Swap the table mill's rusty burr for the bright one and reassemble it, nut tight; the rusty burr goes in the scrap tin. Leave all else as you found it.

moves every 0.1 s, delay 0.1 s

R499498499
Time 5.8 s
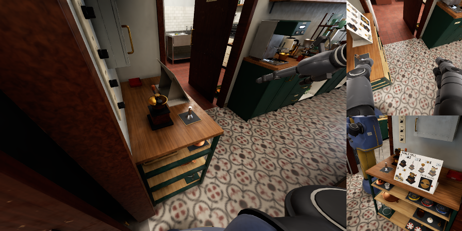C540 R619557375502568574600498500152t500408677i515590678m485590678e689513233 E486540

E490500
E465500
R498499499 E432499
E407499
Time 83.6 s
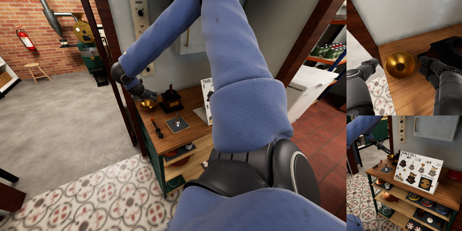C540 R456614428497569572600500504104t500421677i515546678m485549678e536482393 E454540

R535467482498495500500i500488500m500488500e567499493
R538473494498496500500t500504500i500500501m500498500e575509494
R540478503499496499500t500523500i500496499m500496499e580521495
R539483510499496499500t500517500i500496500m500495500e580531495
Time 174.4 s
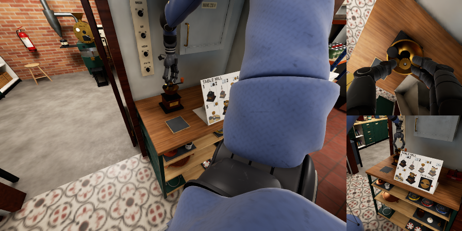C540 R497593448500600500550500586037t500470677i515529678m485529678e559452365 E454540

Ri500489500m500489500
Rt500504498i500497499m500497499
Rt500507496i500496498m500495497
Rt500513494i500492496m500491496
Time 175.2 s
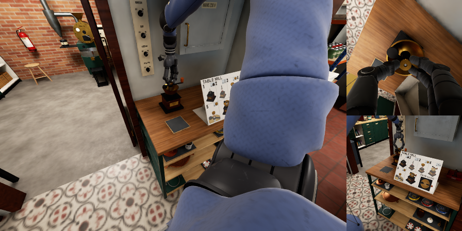C540 R496594448500600500553500585021t500479676i515522677m485522678e563454367 E454540

R500498499500534500500t500512496
R500498499499545500500
R499498499499549500500
R499498499500550500500e515522516
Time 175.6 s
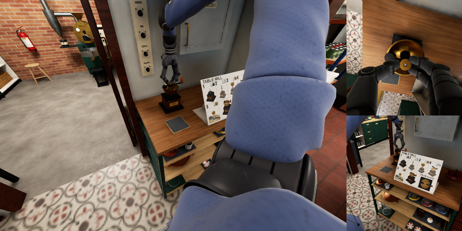C540 R496594448500600500590500544021t500478676i515521677m485521678e571462373 E454540

R500499498500550500500
R500499498499550500500
R500499498499550500500
R500499498499550500500
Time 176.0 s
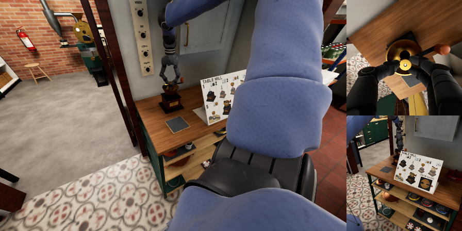C540 R496593449500600500595500470021t500478676i515521677m485521678e577470378 E454540

R501499498500550500500
R501499498500550500500
R501499498499548500500e504512508
R501499498499545500500
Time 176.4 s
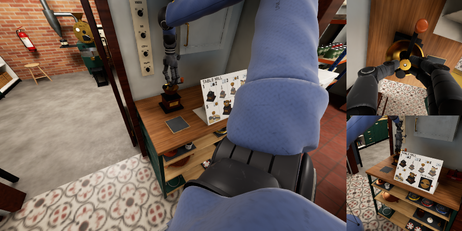C540 R496593449500600500549500413021t500478676i515521677m485521678e581476381 E454540

R500499497500543500500
R501499497500545500500
R501499497499548500500
R501499497499549500500
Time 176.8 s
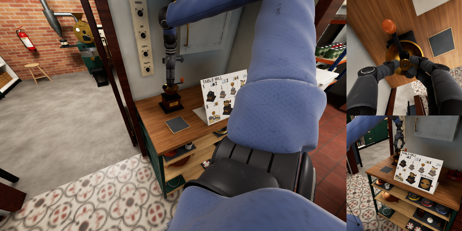C540 R497593449500600501483500402021t500478676i515521677m485521678e584481383 E454540

R501500497499548500500
R500499496499548500500
R500499496499548500500
R500500496499548500500
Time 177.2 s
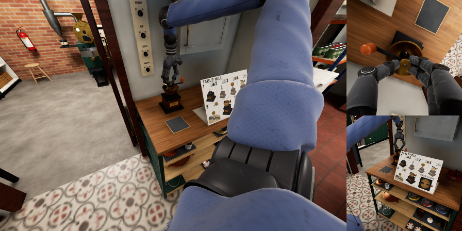C540 R497593449500600500427500432021t500478676i515521677m485521678e586484385 E454540

R500500496499547500500
R500500496499547500500
R500500496499548500500e502514507
R500500496499548500500e502514507
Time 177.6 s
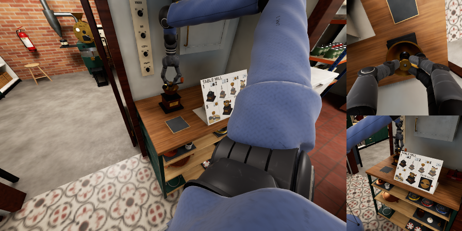C540 R497594448500600500400500506020t500478676i515521677m485521678e588490387 E454540

R500500496499546500500e501512507
R499500496499544499500e499506504
R499499497500543500500e496497500
R499499497500543500500
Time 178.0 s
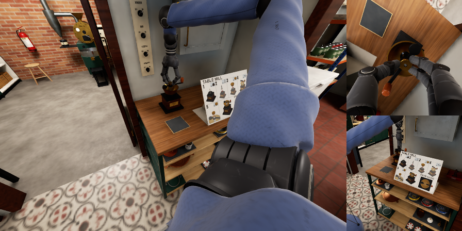C540 R497594448500600500427500569020t500479676i515521677m485522678e589491388 E454540

R499500497499544500500
R499500497499546500500
R499500497499543500500
R500500497500526500500
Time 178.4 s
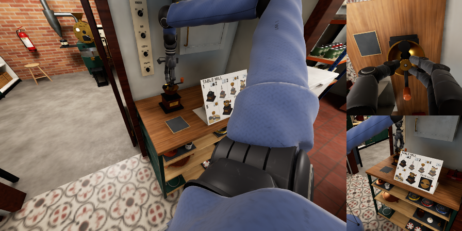C540 R496594448500600500486500599020t500479676i515522678m485522678e589493389 E454540

hold
hold
Rt500511496m500489496
R500499498t500505498i500495498m500495498
R500499498499498500500t500499500i500500501m500500501e495494499
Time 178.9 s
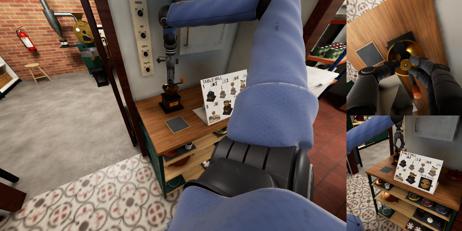C540 R496594448500600501501499600021t500479676i515522678m485522678e589493389 E454540

R500498498500494500500t500498500i500502500m500502500e493488496
R500498497500487500500t500497500i500503500m500503500e496495499
R501498498500473500500t500497500i500503500m500504500
R501498499500460500500t500494500i500505500m500505500
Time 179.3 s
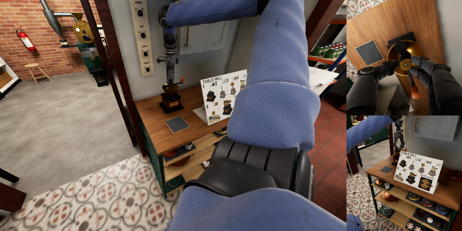C540 R497593448500600500487500599027t500476676i515526678m485525678e588490388 E454540

R500497499501454500500t500494500i500505500e496495498
R500497499501452500500i500502500
R501497499501451500500
R501497499501451500500
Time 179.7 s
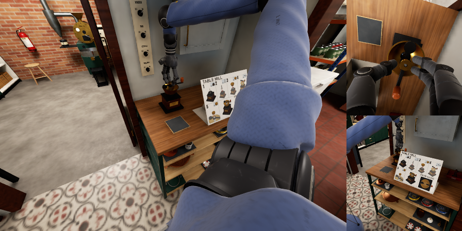C540 R497593448500600500426500567037t500470676i515530678m485529678e587486385 E454540

R501498499501451500500
R500498500500451500500
R500498500500451500500
R500498500501451500500
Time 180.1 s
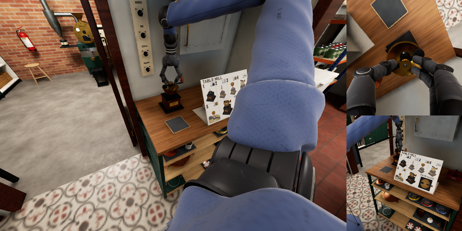C540 R497593448500600500400500509037t500470676i515529678m485530678e585482384 E454540

R500498499501452500500
R499498499501452500500
R499498499501451500500e492492497
R499497500501451500500
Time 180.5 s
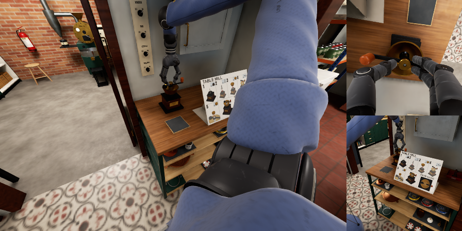C540 R497593449500600500421500439037t500469676i515529678m485530678e581475381 E454540

R499497500501451500500
R499498499500451500500
R499498498500450500500
R499498498501449500500
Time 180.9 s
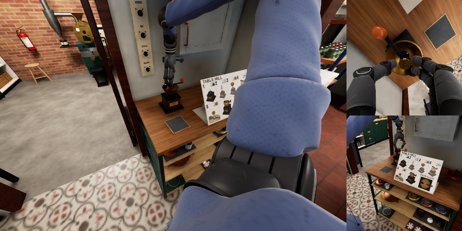C540 R496593449500600499493499400037t500469676i515529678m485530678e575468377 E454540

R499498498501449501500
R499497498501450501500
R499497498501449500500
R499497498501449500500
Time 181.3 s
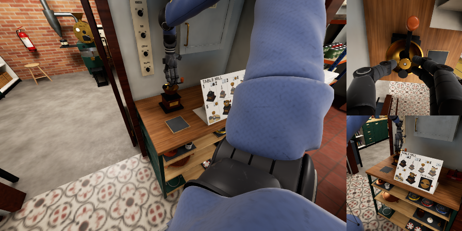C540 R496593449500600500564500424037t500469676i515529678m485530678e569461372 E454540

R499498498501449500500
R500498497501449500500
R500498497501449500500
R500497498501449500500
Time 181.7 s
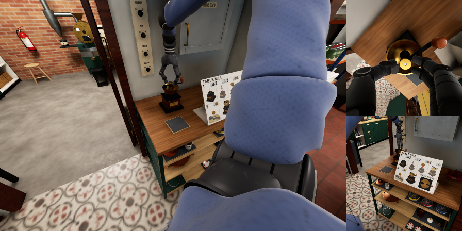C540 R496593449500600500598500481037t500469676i515529678m485530678e564455368 E454540

R501497498500451500500e486493496
R501498497500453500500e495499501
R501499498501453500500e500503503
R501498498501453500500e501503504
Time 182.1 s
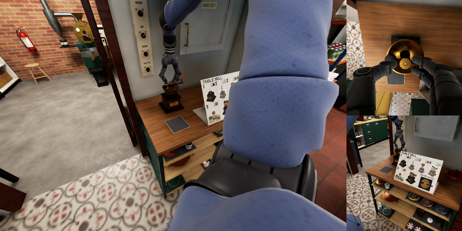C540 R496593448500600500580500560037t500469676i515529678m485530678e558451365 E454540

R500498498500462500500e500503504
R499498498500481500500
hold
R500498498
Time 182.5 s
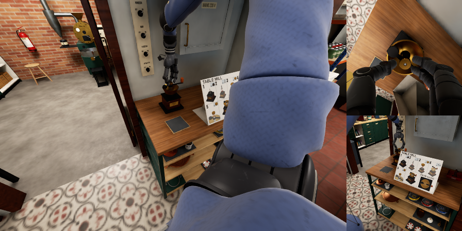C540 R496593448500600500547500589037t500469676i515529678m485530678e558451365 E454540

hold
hold
R501499498t500502501i500497500m500496500e504507507
R501501498t500511501i500488500m500487500e507509509
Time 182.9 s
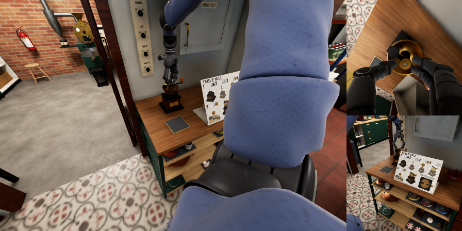C540 R496593448500600500547500588036t500470676i515529678m485529678e559452365 E454540

Rt500512500e504507507
Rt500508497i500494498m500493498
Rt500516493i500488495m500489495
Rt500524488i500480492m500482492
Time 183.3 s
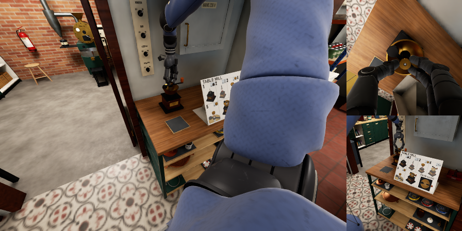C540 R497593448500600500547500588022t500477677i515522678m485521678e560453366 E454540

Rt500526488i500478492m500480492
R500497498500501500500t500527487i500478491m500479491
R500497498500509500500i500478491e514514512
R500498498500520500500e526525520
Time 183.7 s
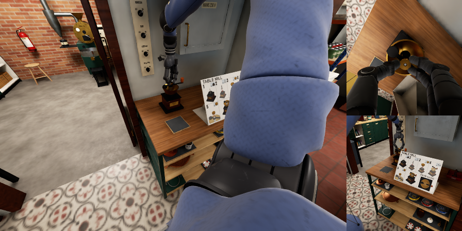C540 R497594448500600500552500586019t500479676i515521678m485520678e563454367 E454540

R500498499499535501500
R500498499499546500500
R499498499499550500500
R499498499500552500500e514521516
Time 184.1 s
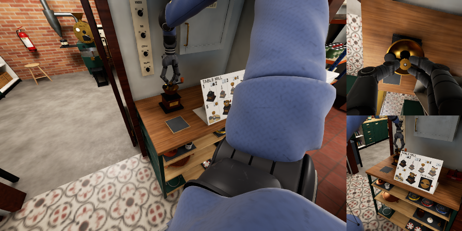C540 R496593448500600500588500548019t500479676i515521677m485520677e570461372 E454540

R500498499500552500500
R501498499499551500500
R501498499499551500500
R501498499499550500500
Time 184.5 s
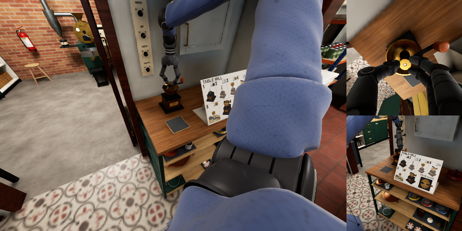C540 R496594449500600500596500472019t500478676i515521677m485520677e576468377 E454540

R501498499500548500500
R502498498500545500500
R502498498499544500500
R502498498499546500500e503511507
